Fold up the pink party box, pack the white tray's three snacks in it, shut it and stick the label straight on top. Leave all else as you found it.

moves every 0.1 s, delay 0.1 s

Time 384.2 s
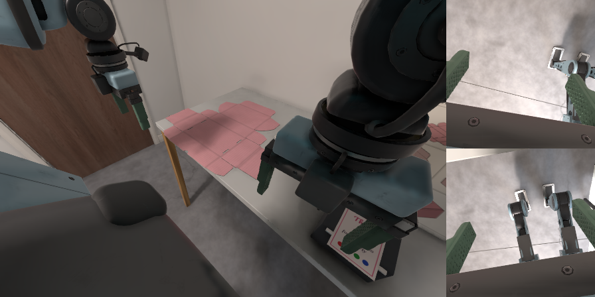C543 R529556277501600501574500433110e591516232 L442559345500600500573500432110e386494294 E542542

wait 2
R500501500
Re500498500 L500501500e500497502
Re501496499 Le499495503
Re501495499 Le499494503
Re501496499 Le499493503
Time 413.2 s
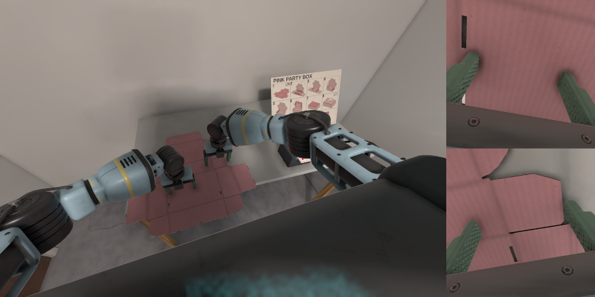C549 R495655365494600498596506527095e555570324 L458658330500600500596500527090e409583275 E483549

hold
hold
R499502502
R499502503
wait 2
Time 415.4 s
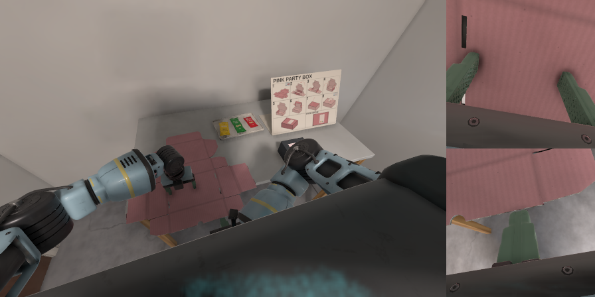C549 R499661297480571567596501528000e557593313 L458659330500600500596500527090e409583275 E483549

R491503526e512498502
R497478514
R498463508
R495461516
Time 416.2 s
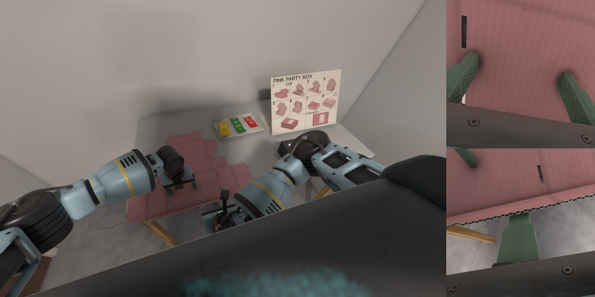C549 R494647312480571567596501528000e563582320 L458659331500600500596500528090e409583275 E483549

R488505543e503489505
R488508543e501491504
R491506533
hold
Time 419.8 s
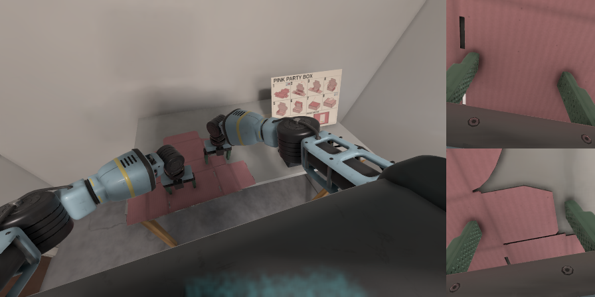C549 R495658370495600498596505528095e549573321 L458658331500600500596500528090e410583275 E483549

hold
R495502500500498500500
R490502500500497500500
R489502498
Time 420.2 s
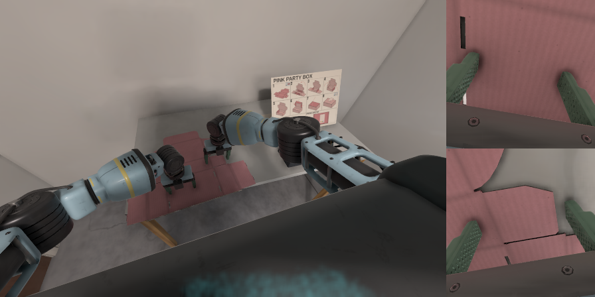C549 R494658370495600498595506530095e549573321 L458658331500600500596500528090e409583275 E483549

R493502498
hold
R499501500
R500499500
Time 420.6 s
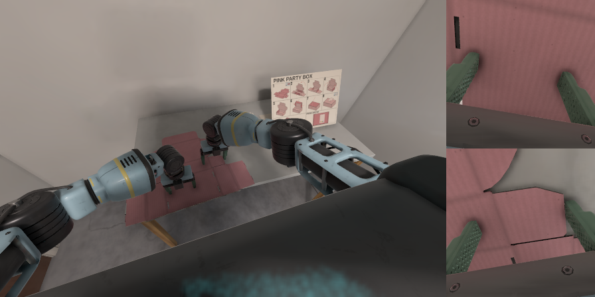C549 R491658370495600498595505532095e545574320 L458658331500600500596500528090e409583275 E483549

R500497500
R500495500
R500493499
R499491499
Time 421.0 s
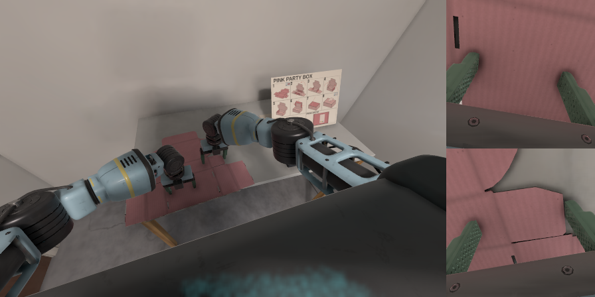C549 R491656370495600498595505532095e546573321 L458658331500600500596500528090e410583275 E483549

R498490499
R497489498
R498489499
R505495502
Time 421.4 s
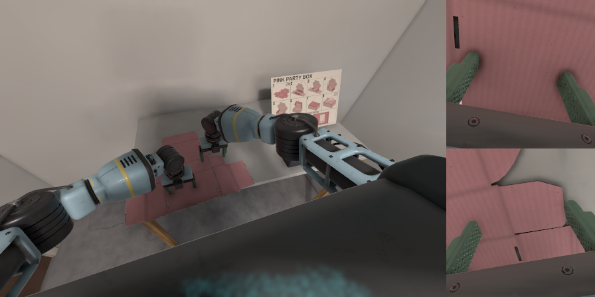C549 R490652369495600498595505532095e548571322 L458658331500600500596500528090e410583275 E483549

R513503504
R511515503
R505522501
R500517499
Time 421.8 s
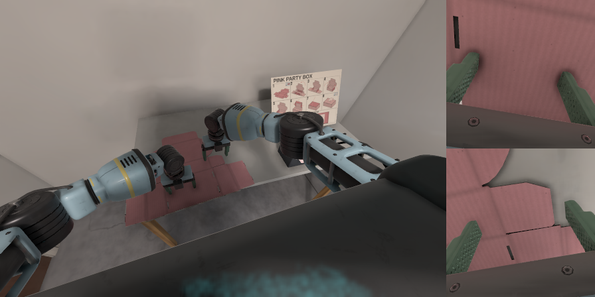C549 R494653371495600498595505532095e550571322 L458658331500600500596500528090e409583275 E483549

R500506500
hold
hold
hold
hold
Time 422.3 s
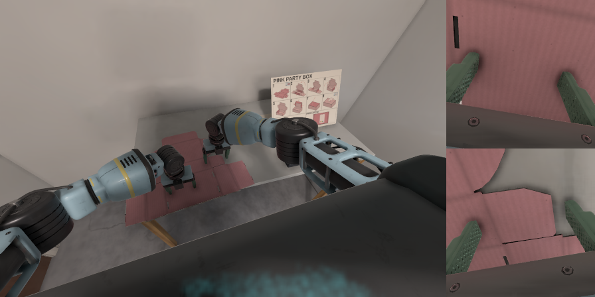C549 R494657370495600498595506532095e548574321 L458658331500600500596500528090e410583275 E483549

R500500499
hold
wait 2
R497502499500499500500 L500509500
R495503498 L500515500
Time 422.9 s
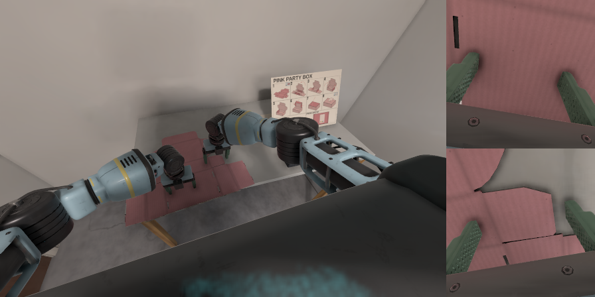C549 R494657370495600498595505532095e549574321 L458658331500600500596500528090e410583275 E483549

R493504498 L500516500
R493504500
R492502500 L500516499
R493500500
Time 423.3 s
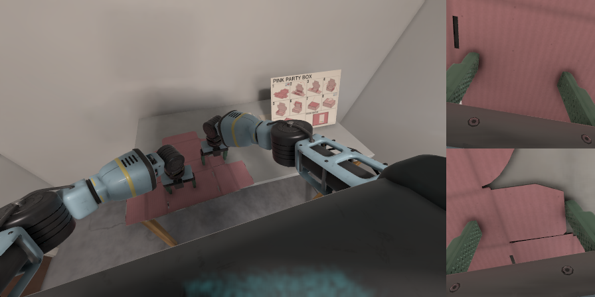C549 R491658370495600498594505532096e545575321 L458659332500600500596500528090e410583276 E483549

hold
hold
R494498501
R495496501
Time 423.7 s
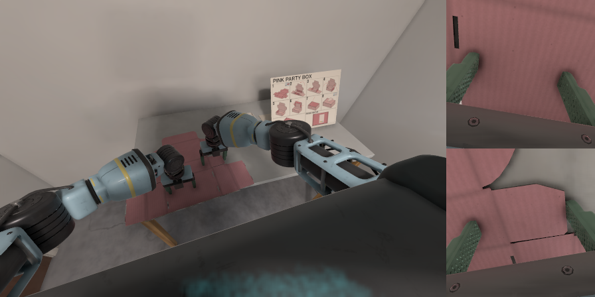C549 R491658369496600499595504532096e544575321 L458659331500600500596500528090e410583276 E483549

R494493501
R494490500
R493488500e503490504
R492487500e502489504
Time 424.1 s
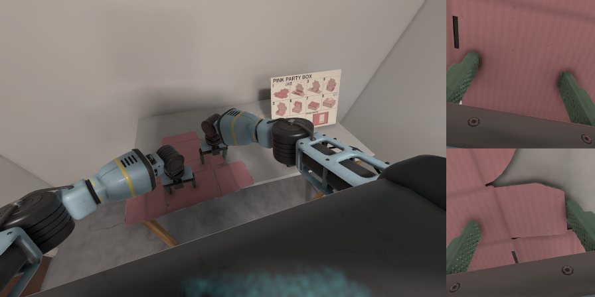C549 R490655369496600499595504532096e545574321 L458659331500600500596500528090e410583276 E483549

R491487499
R492488499
R500494502
R509503505
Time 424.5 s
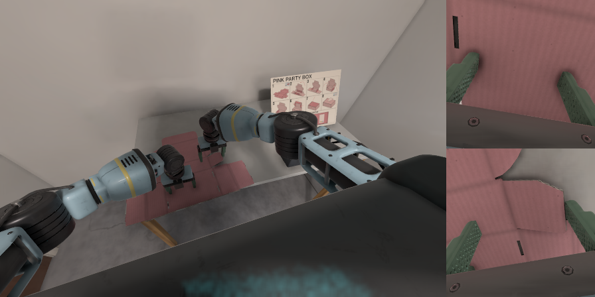C549 R489650369495600499595505532095e547570323 L458659332500600500596500528090e410583276 E483549

R511515506
R505522504
R500516502
R499505502
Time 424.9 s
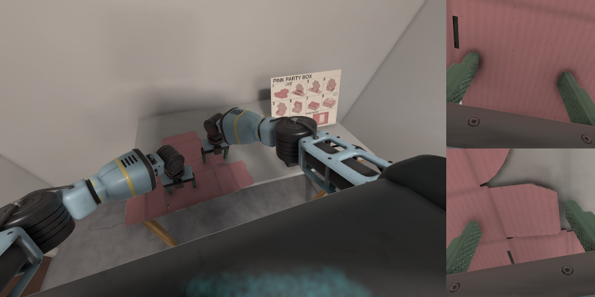C549 R492657370495600498594505532095e547573322 L458659331500600500596500528090e410583276 E483549

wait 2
R500501502
hold
R500502503
R500502504
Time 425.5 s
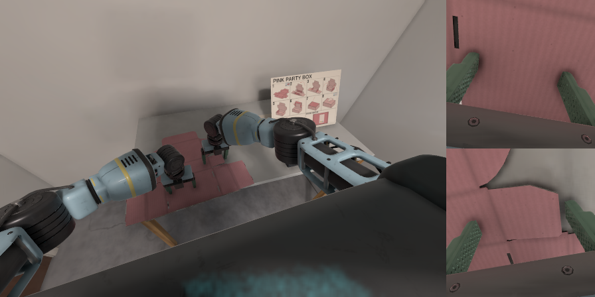C549 R492657370495600498594505532095e547574322 L458659332500600500596500528090e410583276 E483549

hold
hold
hold
R495501500
R491501500
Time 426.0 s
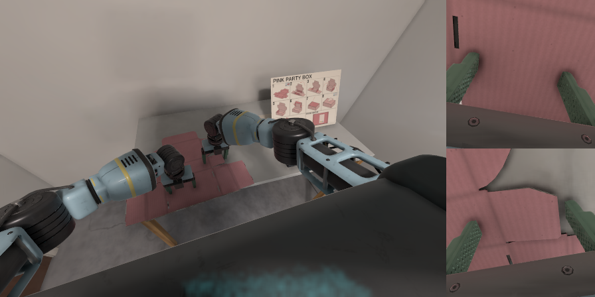C549 R492657371495600498594505532095e546574322 L458659332500600500596500528090e410583276 E483549

R491496500
R493490500
R491486499
R488485498
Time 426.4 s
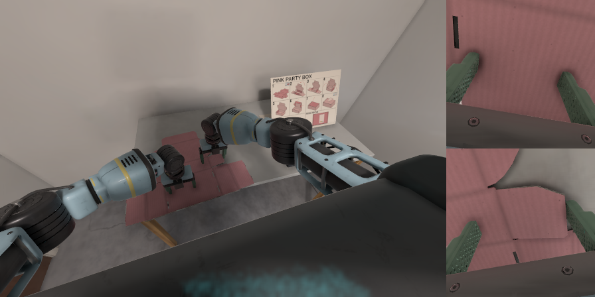C549 R490654370496600499595505532096e545572322 L458659332500600500596500528090e410583276 E483549

R485485497499499502500
R483486496498499504485
R484491496498499505500
R485496496498500505476e500496502
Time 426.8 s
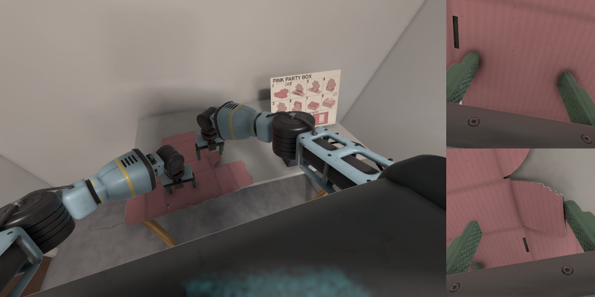C549 R486647369494600498594506532086e544569323 L458659332500600500596500529090e410584276 E483549

R487497497498500505500
R486499497498500506477
R481506495497500507500
R476513493497500508487
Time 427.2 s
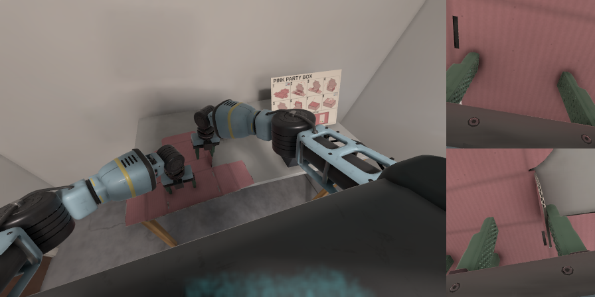C549 R480645367487599496594514532048e544569323 L458659331500600500596500528090e410583276 E483549

R476522493497500508500
R482526495498500507500
R491518498
R498505501
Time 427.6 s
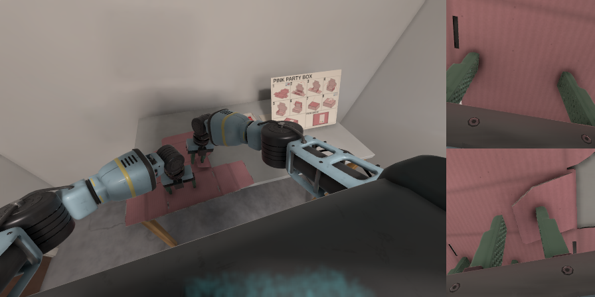C549 R471653363476597492591525532035e537575318 L458659331500600500596500528090e410583276 E483549

R506490505501500496500
R513481507502500491487
R519482510503500489500
R524490511504500489500
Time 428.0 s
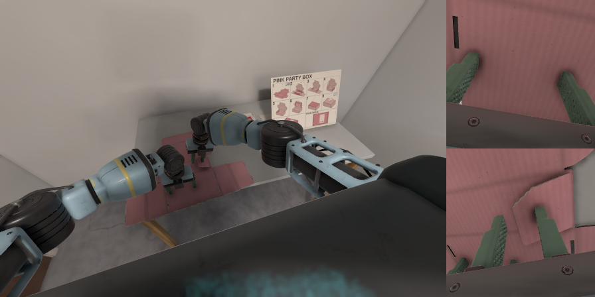C549 R473650364481598493593520532026e538573320 L458659331500600500596500528090e410583276 E483549

R527498513504500489500e505490505
R526502513503500489500
R516502509502500493500
hold
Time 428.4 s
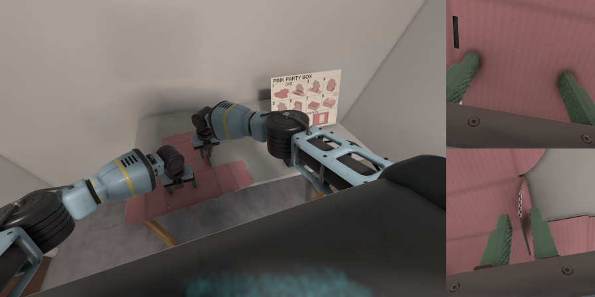C549 R484647369497600499595503533022e540568322 L458659331500600500596500528090e410583276 E483549

hold
hold
hold
hold
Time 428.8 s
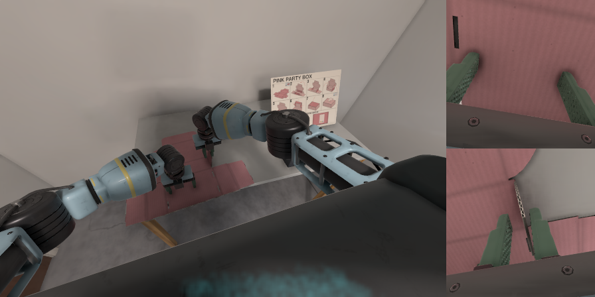C549 R485647370500600500595500533022e541568322 L458659331500600500596500528090e410583276 E483549

R500503501
hold
hold
hold
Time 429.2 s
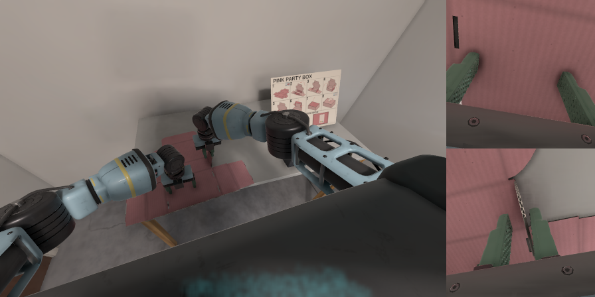C549 R485648369500600500595500533022e541569322 L458659331500600500596500528090e410583276 E483549

R499501501499500500497
hold
R499502501500500500497
R500502502
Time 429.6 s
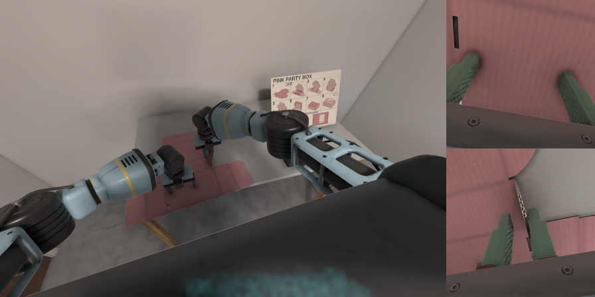C549 R485648369499600500595501533016e541569322 L458659331500600500596500528090e410583276 E483549

R500501502500500500497
R500501502
R500501502500500500497
hold
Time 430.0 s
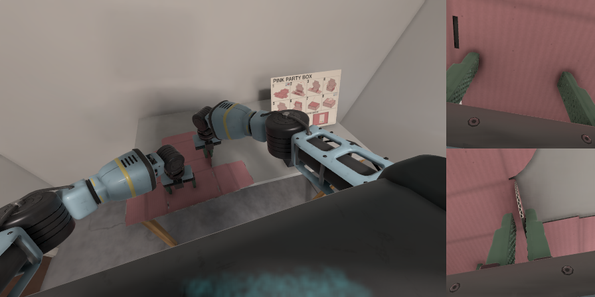C549 R485647369499600500595501533010e541568322 L458659331500600500596500528090e410583276 E483549

R500502501499500500497
hold
R499502501500500500497
hold
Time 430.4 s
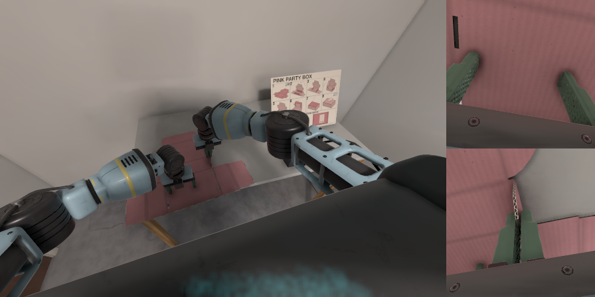C549 R485648369499600499595501533003e541569322 L458659331500600500596500528090e410583276 E483549

R500500500
R501498498499500500500
R503496493
R505492486498500499507
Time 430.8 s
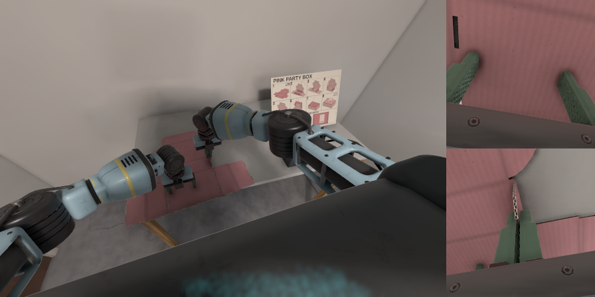C549 R486647369499600501595500532002e542568322 L458659331500600500596500528090e410583275 E483549

R506490479496499499500
R506491475494499499507
R507496475495499499500
R506501475495499499500e514496503
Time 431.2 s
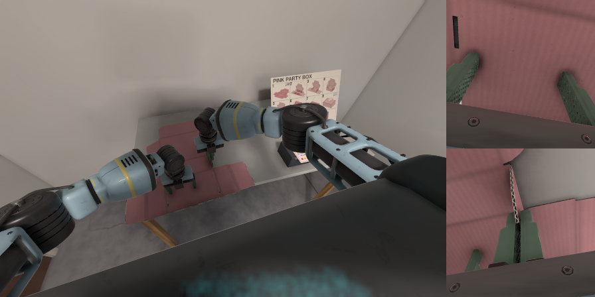C549 R488644362500600500595500531003e551566325 L458659331500600500596500526090e410583276 E483549

R506505477
R505507479496498499500
R504508484496498499500
R502506490
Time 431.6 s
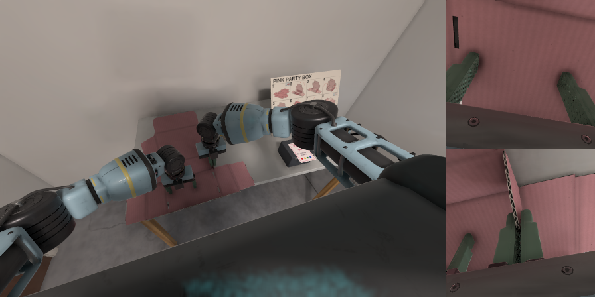C549 R491645354501600498595500532003e556565326 L458659331500600500596500526090e410583276 E483549

hold
R500504496
hold
R501506494498499499505
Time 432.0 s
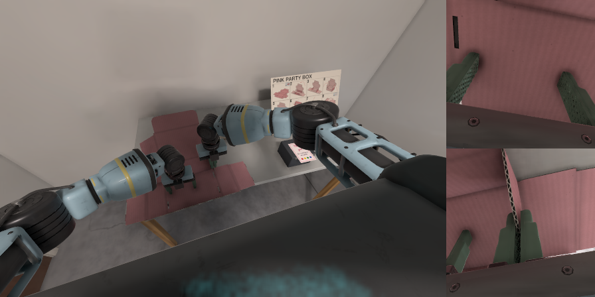C549 R491645353501600497595500532003e557565326 L458659331500600500596500526090e410583276 E483549

R503509489497499499500
R504514486
R504518485498499500500
R503523487501498500500
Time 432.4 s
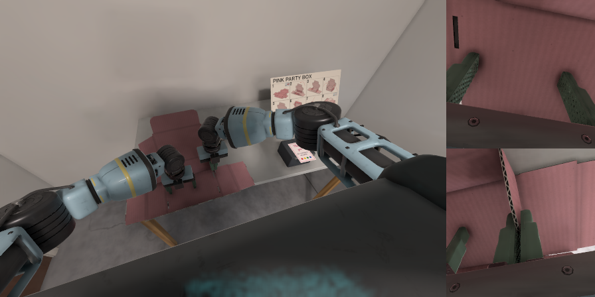C549 R492648350500600498595500531003e559566326 L458659332500600500596500526090e410583276 E483549

R502525491504498501500
R501527495506499502505
R500526499507499503500
R499525501505498502500e500509498
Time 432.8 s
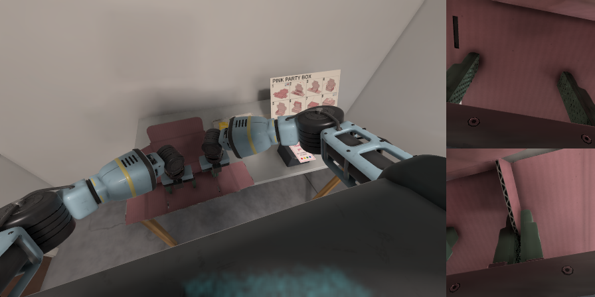C549 R493655346497600508595500531003e563569326 L458659332500600500596500527090e410584276 E483549

R499523503502498501500e496508498
R499522504
R499523503
R500519502497499499500
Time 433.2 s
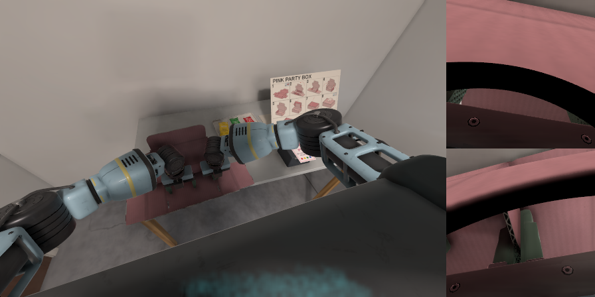C549 R493658346496599510595500532003e562570325 L458659332500600500596500528090e410584276 E483549

R499502503500500500500 L499502503500500500500
hold
hold
hold
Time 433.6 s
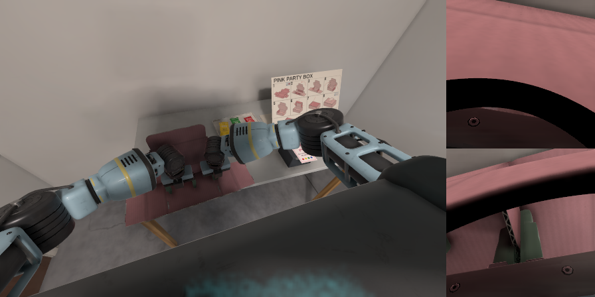C549 R493657345496599510595500532003e563569324 L458658331500600500596500527090e410583275 E483549

hold
R500505499498500499490 L497486495501500493460
R500508499496499499500 L493471490503500486460
R500509499497499499500 L486470487505499480460
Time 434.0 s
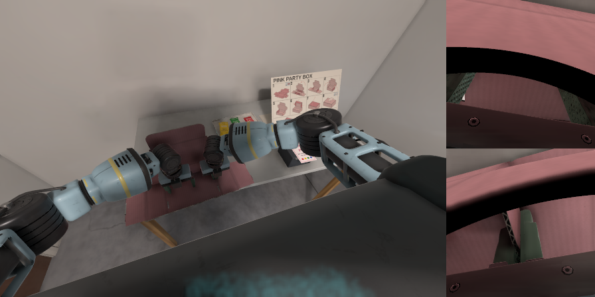C549 R492658346497600509595500532002e562570324 L457654330506600502596493528083e407583274 E483549

R501511499 L483480484505499475460
R501512499 L478486485506500473460
L475488488506500473460
L472491491506499473466
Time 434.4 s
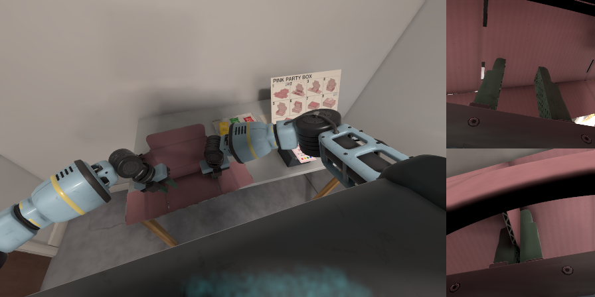C549 R493658347496599510595500532002e562570325 L449644325541591511587458526027e387583258 E483549

L471492494506499473500
L469494494506499473500
L469493498506499475500
L468493513504499484500e501504496
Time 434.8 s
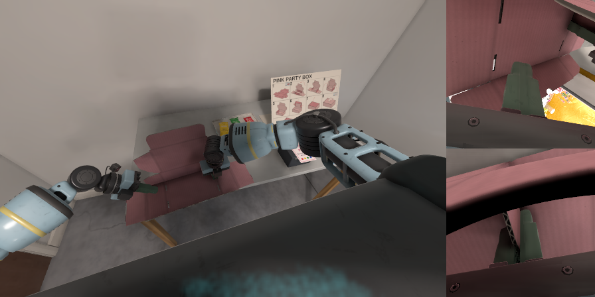C549 R493658347496599510595500532002e562570324 L436640321572567520563425522000e377587240 E483549

L469494531502500494500
L474497543
L482506545
R501511499 L493523533499500501500
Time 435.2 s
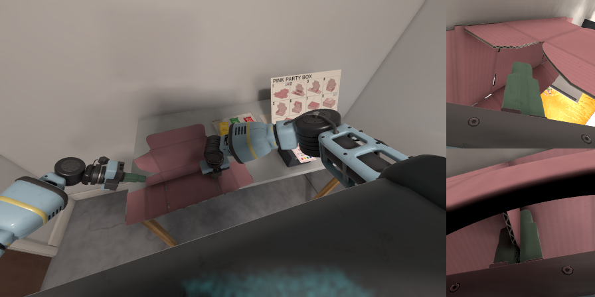C549 R492658347496599510595500532002e562570325 L424638334579558522555418519000e381588246 E483549

L502538516500500502500
L504536493501497503500
L503523477503493505500
L507512473505490507500e470505451
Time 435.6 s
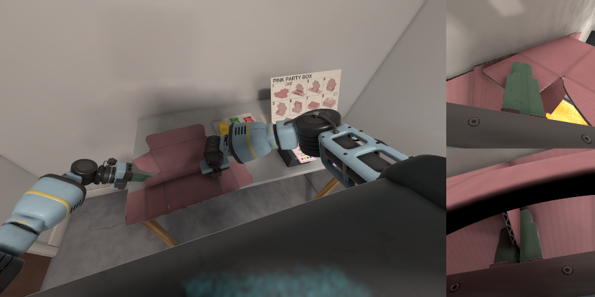C549 R492658347496599510595500532002e562570324 L424650337576560525556420520000e390592254 E483549

L517504479507489507500e474499458
L524500485508489507500
L526499492507490507500
L525499498506492507500e492490497
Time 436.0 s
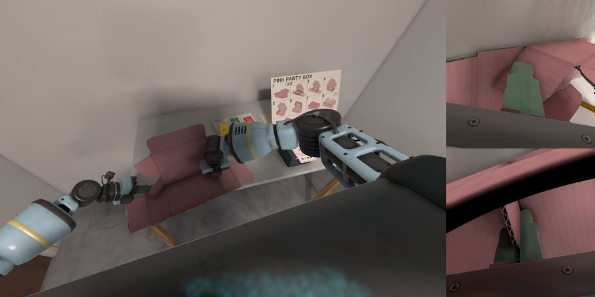C549 R492658347496599510595501532002e562570324 L431652329563565543562425522000e379592236 E483549

L524499501505493507500
L523500502503494508500
L523501504502495510500
L521502507502495512500
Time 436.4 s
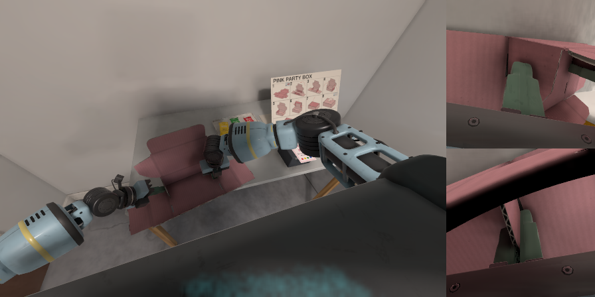C549 R492658347496599509595501532002e562570324 L441652328550569553569432524000e377590236 E483549

L519502513502495514500
L513501526502494520500e526513527
L507499531501494521500
L502499521501496513500
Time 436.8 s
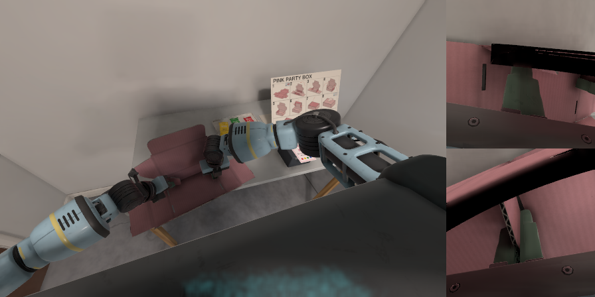C549 R492658347496599510595501532002e562570325 L448652336527577558582450527000e385596243 E483549

L498502508
hold
hold
hold
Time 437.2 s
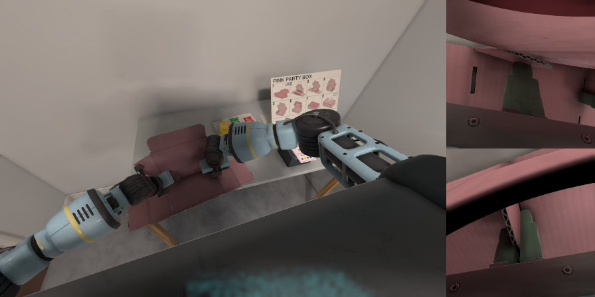C549 R492658348496599510595500532002e562570325 L448652339520578559585456529000e390597248 E483549

R502514497 L494485482497493500540
R502516497 L489469463494485500500
R502517497 L489466452494482500500e482495479
L493473449494482500500e486498481
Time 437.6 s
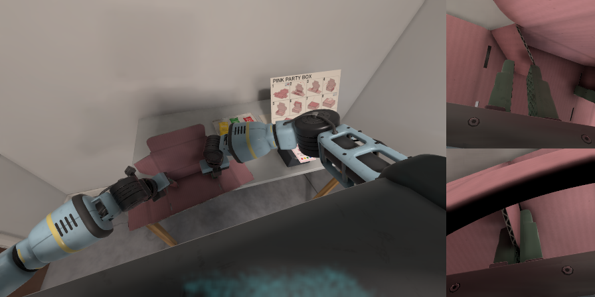C549 R492658348496599510595500532002e561570325 L445643329512581557580458543024e386596244 E483549

L498483446493482500500e493504482
L503493442493482500500e500510482
L504504441493482500500e504515481
L504514442493482500500e507518479
